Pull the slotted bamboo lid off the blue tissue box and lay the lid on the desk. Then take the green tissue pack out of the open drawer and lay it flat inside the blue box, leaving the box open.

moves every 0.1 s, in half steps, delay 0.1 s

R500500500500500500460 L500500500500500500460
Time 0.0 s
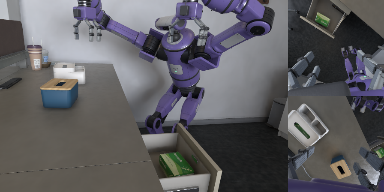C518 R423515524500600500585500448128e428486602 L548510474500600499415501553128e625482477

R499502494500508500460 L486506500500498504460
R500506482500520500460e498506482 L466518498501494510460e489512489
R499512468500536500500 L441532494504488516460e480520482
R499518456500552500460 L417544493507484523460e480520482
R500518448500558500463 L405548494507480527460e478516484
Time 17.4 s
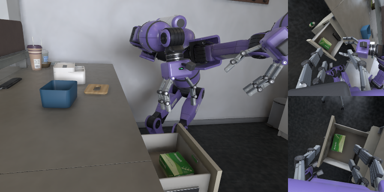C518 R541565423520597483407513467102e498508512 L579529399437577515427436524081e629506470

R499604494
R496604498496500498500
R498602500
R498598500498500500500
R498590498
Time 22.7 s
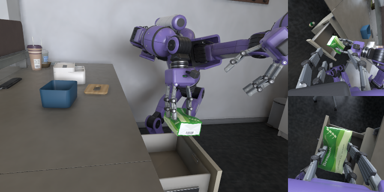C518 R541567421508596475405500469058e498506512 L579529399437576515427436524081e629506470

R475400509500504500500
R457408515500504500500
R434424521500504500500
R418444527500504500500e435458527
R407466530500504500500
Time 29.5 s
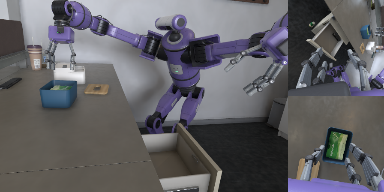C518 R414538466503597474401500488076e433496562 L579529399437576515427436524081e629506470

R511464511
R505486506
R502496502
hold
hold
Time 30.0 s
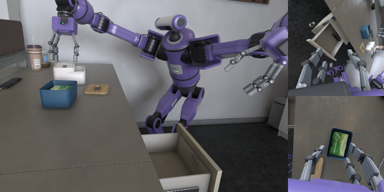C518 R416531469503597474401500488076e434492564 L579529399437576515427436524081e629506470

hold
hold
hold
hold
hold
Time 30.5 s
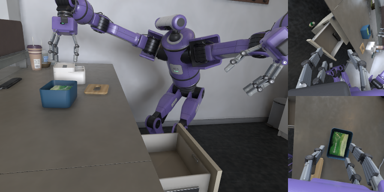C518 R416532469503597475401500488076e434492564 L579529399437577515427436524081e629506470

hold
hold
hold
hold
hold
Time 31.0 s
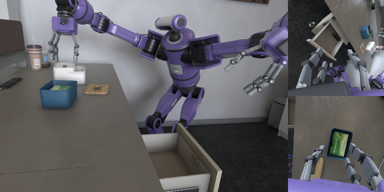C518 R416532469503597475401500488076e434492564 L579529399437577515427436524081e629506470

done
